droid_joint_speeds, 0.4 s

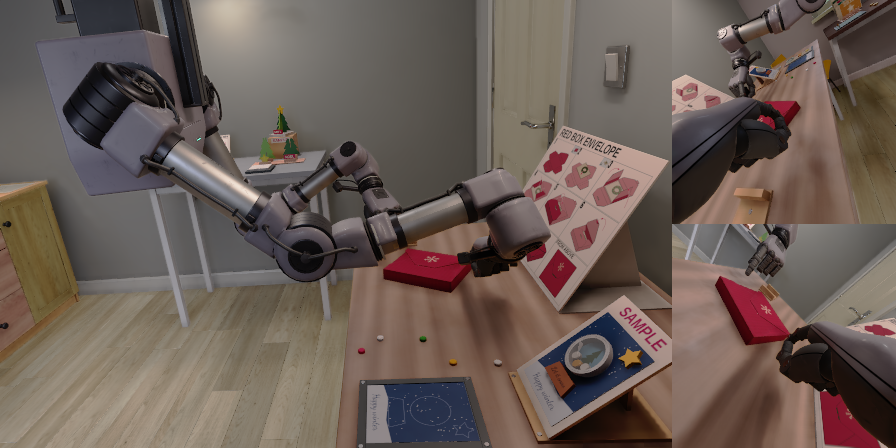R joints 41 3 64 52 -93 -80, 622 -150 34, 11 22 -97, 8 97 22, 0, tips 33 78 95, 27 111 121, 5 40 64, -11 38 59, -27 37 54. L joints 12 4 110 54 -101 -53, 457 133 33, -1 -23 -97, -27 94 -22, 0, tips 32 -78 94, 26 -110 121, 5 -40 64, -11 -38 59, -27 -36 54. Torso joints 490. Base. Camera 315 -911 456, 3 94 -33, 99 -7 -10

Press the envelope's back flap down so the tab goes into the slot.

[0.12, 0.16, -0.01, 0.23, -0.17, 0.03, 1.00, 0.000, 0.000, 0.000, 0.000, 0.000, 0.000, 0.000, 0.000, 0.000, 0.000, 0.000, 0.000, 0.000, 0.000, 0.000, 0.12, 0.33, 0.03, 0.49, -0.03, 0.12, 1.00, 0.000, 0.000, 0.000, 0.000, 0.000, 0.000, 0.000, 0.000, 0.000, 0.000, 0.000, 0.000, 0.000, 0.000, 0.000, 0.000, 0.000, 0.000, 0.000]
